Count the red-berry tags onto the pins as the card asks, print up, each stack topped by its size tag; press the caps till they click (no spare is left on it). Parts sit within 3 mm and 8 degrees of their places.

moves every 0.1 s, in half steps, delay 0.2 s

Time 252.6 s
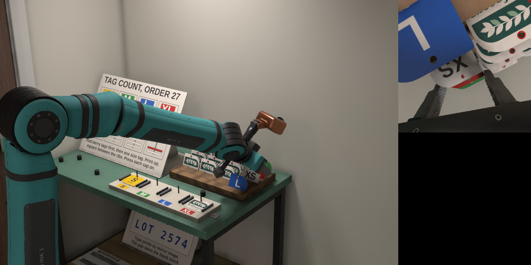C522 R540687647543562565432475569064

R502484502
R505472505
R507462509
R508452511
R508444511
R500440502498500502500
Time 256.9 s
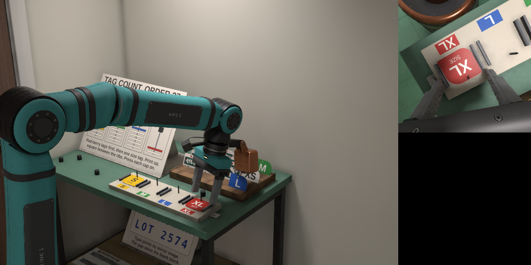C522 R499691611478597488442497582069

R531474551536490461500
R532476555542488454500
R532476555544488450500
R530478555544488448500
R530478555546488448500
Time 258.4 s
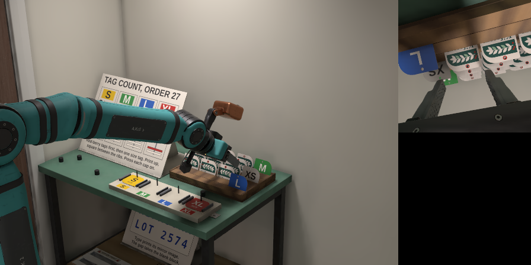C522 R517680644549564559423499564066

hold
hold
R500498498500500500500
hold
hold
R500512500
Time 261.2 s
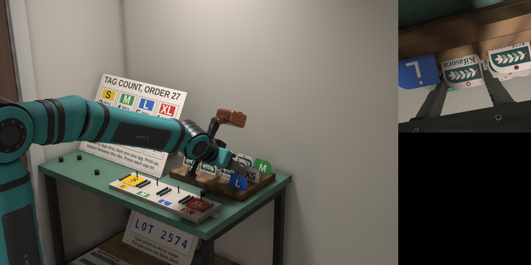C522 R519684644549563560423500563060

R492448511496500501500
R471456506491500507500
R443472499482500513500
R422490492472500522500
R409506486463500531500
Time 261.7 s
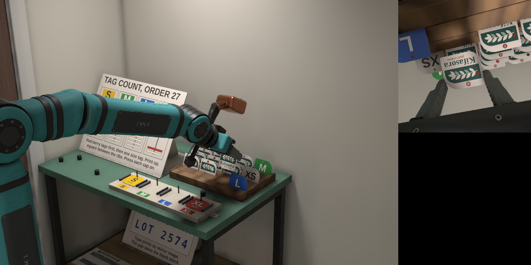C522 R516676646547568557423500563060

R406516479456500538500
R406520478449500541500
R407520476447500542500
R409520474447500544500
R409520474447500544500
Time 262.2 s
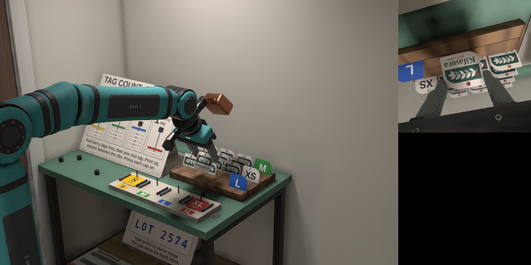C522 R498679643527591532423500563060

R405524473447500544500
R403526475449498543500
R403526475453498539500
R407526476460500534500
R416526479472500524500
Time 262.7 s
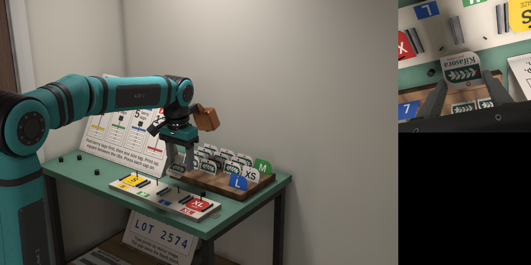C522 R479684638499600497422501563060

R432526483483500516500
R451522488
R471516493
hold
hold
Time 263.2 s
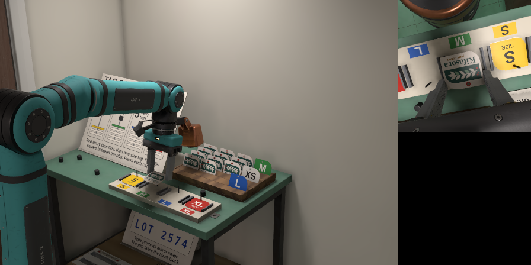C522 R466689635488598484422500563060

hold
hold
R498504498497500504500
R498512498495500505500
R498516498
R498516498
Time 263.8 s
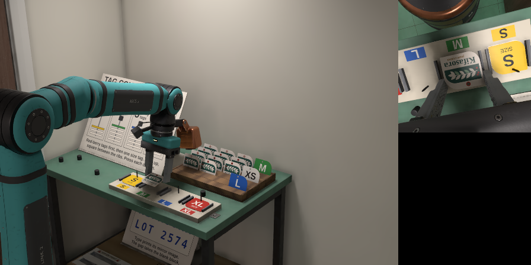C522 R465690635487598484422500563060

R498510498
R500506498500500500507
hold
hold
hold
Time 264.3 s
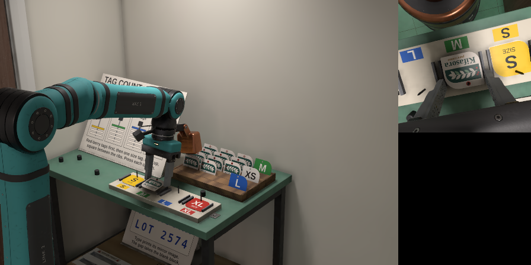C522 R465693635485597482422500563067

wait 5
R514486504505500497500
R529476510511500492500
R547468521523500481500
R560468529535500471500
R569470535547500461500
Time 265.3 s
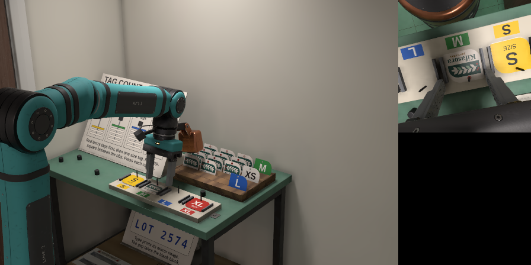C522 R468691636488598485422500563067

R573472538556500454500
R573474538560500451500
R571472539562500449500
R573472538562500449500
R573472540562500449500
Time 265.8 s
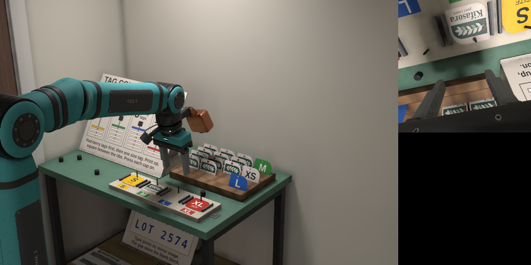C522 R482686644516597520422500563067

R571472537558500452500
R569474535551500459500
R564478530539500468500
R559486527528500478500
R543496521514500486500
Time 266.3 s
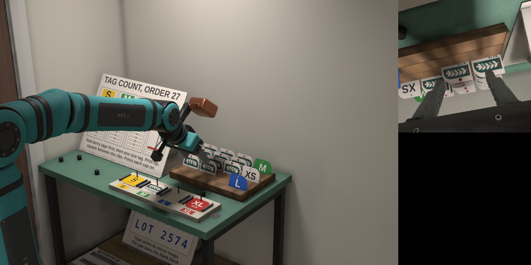C522 R497681652543572554422500563067

R530502513507500493500
hold
hold
hold
hold
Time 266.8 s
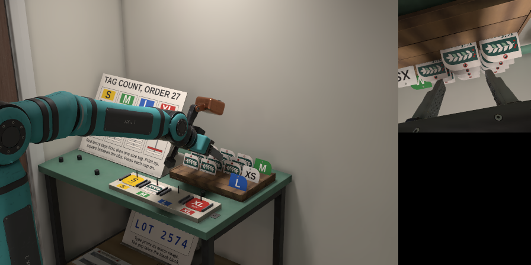C522 R505680656549563560422500563067

R500512500
R502524502
R505530497
R507524491
R504520486
R502520486
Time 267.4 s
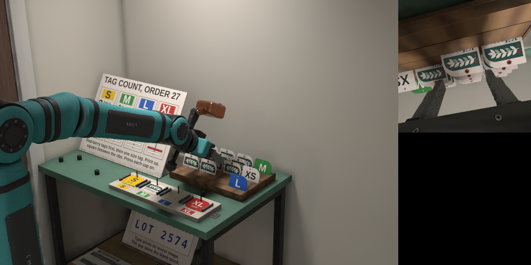C522 R505684656549563560422500563067

R500514490
R499508492500500500497
hold
R498498498500500500497
R500496500500500500497
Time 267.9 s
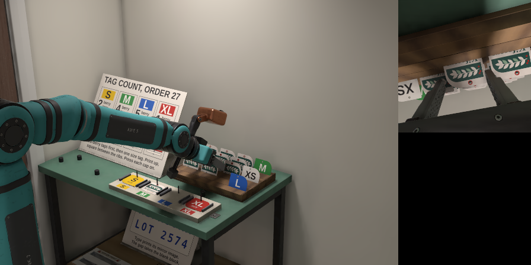C522 R506688654549563560422500563064

R500496500500500500497
R500498498500500500497
hold
R500498498500500498497
hold
hold
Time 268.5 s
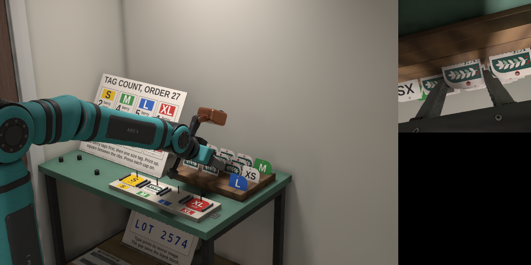C522 R506688654549563560422500563060

hold
hold
R500490500
R502484502
R505472505
R507462507
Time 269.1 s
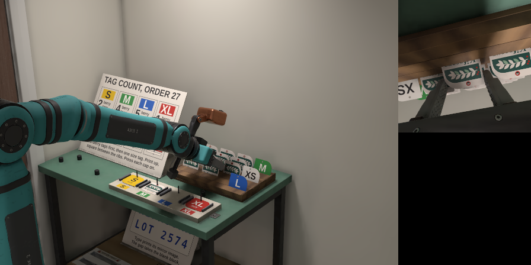C522 R506687654549563560422500563060

R508452511
R506448511500500502500
R491448505495502505500
R472456496488502510500
R448474482477500519500
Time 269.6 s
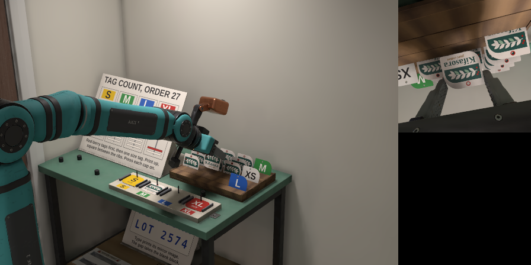C522 R507679656548564560422500563060

R432494469465500529500
R421512462454500537500
R418520457447500544497
R416524455442500548500
R418526455440500549500
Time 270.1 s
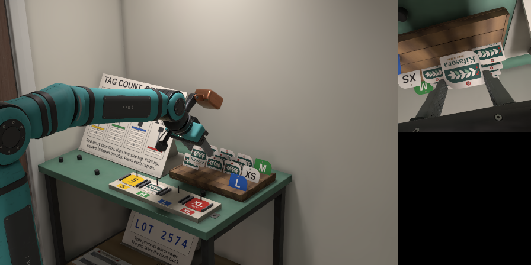C522 R494677650534585541423500563060

R416526453438500549500
R416528453440500549500
R416526453444500546500
R420528455452500539500
R427528460463500531500
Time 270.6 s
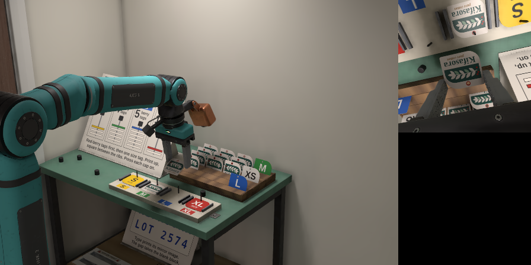C522 R477683641502600502423500564060

R436528466475500520500
R455524475
R472518484
R487510492
hold
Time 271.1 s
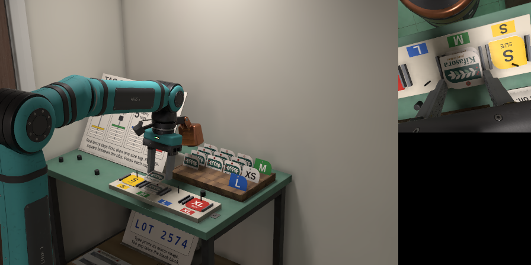C522 R466689635488598484423501563060

R496500497500500502500
hold
hold
hold
R500504498502498502500
R500510498
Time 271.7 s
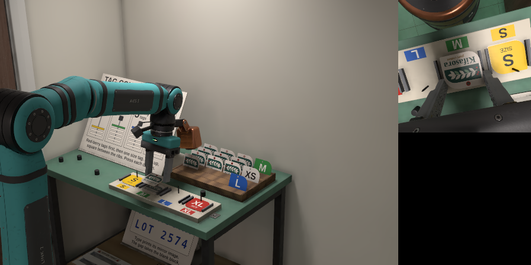C522 R465690635487598484423501563060

R500516498
R500516498
R498512498
R498506498500500500507
hold
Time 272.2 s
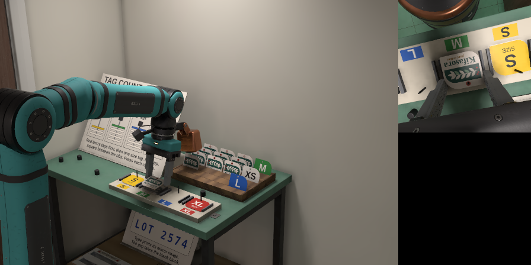C522 R465693635486598484422499563060

hold
hold
R500498498
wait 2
R509486509507500497500
R519476521511500492500
R531468535523500481500
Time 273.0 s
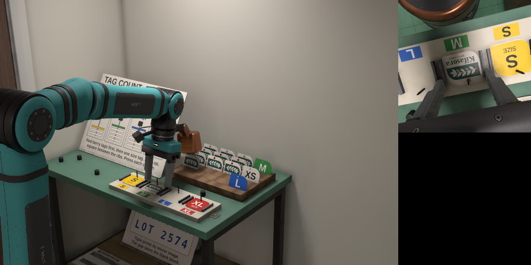C522 R465693635487598485422499563067

R540468545535500471500
R545470551546500463500
R548472556553500456500
R550474556558500452500
R548474556560500451500
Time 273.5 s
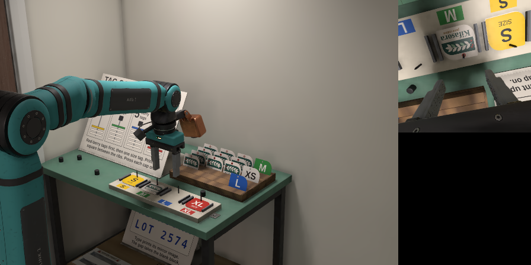C522 R473687645506599509422499563067

R548474556562500451500
R548472558560500453500
R548472556555500456500
R546476556550500461500
R543482551539500470500
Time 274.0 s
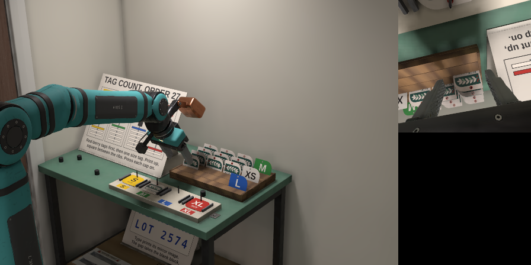C522 R484682657537580546422500563067

R536488544528500478500
R527494535516500486500
R519502521
R511502510
R504500503
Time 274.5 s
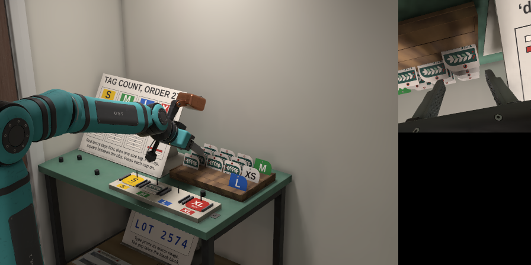C522 R491680666548564560422500563067

R500498500
hold
hold
R498510498
R498522498
R498532498
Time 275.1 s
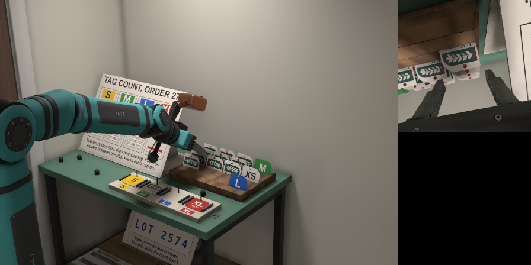C522 R492681666548563560422500563067

R497532495
R497526495
R497516495
R497508495
R499502496500500498497
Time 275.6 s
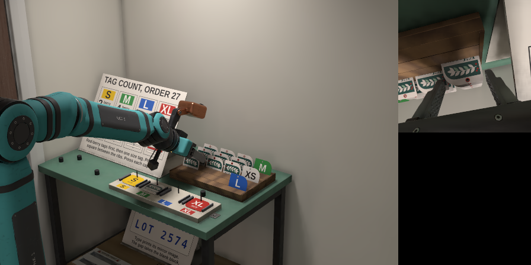C522 R491687666549563560422500563067

hold
R498498498500500500497
hold
R500498500500500500497
hold
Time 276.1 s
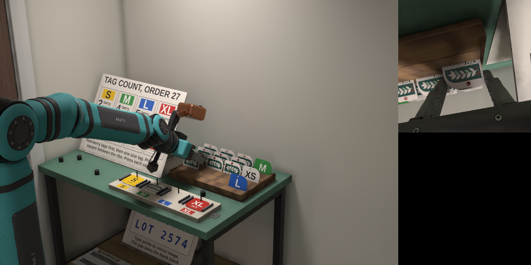C522 R491688666549563560422500563061

R500498498500500500497
hold
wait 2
R500490500
R502484502
R505470505
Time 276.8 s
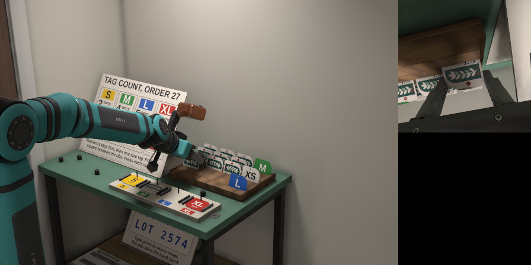C522 R491688666549563560422500563060

R507462507
R508452511
R509448509
R500450498495500503500
R487456482488500510500
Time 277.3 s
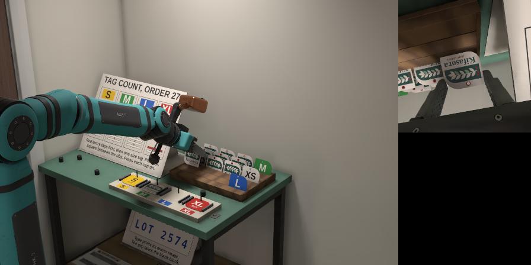C522 R493680668549563560422500563060

R469474463477500519500
R455494449465500529500
R447512439454500537500
R443520435447500542500
R443524435442500546500
